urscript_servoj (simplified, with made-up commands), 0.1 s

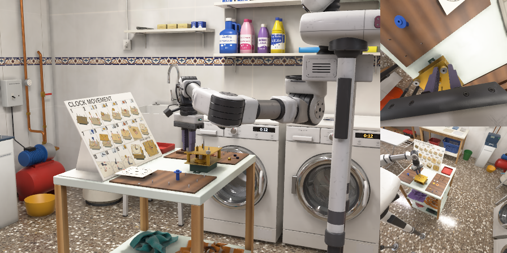R joints -67 93 80 123 82 96 57, 639 38 82, 0 0 -100, 92 -40 0, 22. Torso joints 622. Base. Camera 53 1456 403, 37 -91 -16, -93 -38 0
servoj([-1.1681, 1.6217, 1.4041, 2.1428, 1.4383, 1.6825, 0.9991])
rq_move(204)
set_torso([0.622])
set_base([0.000, 0.000, 0.0000])

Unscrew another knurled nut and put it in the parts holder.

servoj([-1.1641, 1.5972, 1.3900, 2.1421, 1.4502, 1.7067, 1.5280])
set_base([0.000, 0.000, 0.0002])
